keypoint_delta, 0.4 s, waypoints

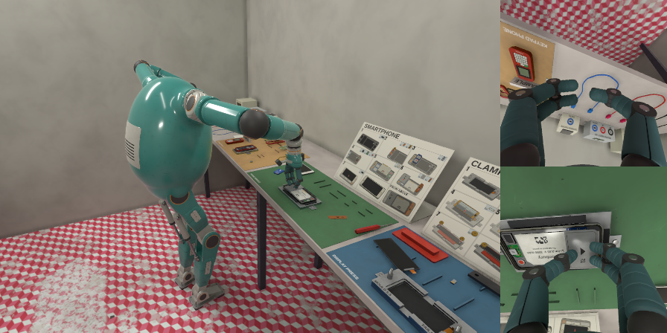R 181 588 1095, 5 100 1, -38 1 92, 17, tips 0 -18 145, 12 17 146, -12 16 146. L -289 509 1839, 35 92 16, -66 12 75, 14, tips 0 16 129, 12 -15 131, -12 -15 131. Base. Camera 626, -1 42 91, 100 2 0

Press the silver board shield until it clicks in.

R496502501501500496497500504t500499501i500500500m500504502 L500500500504499497498500503t500500500i500501500m500501500 B500500500
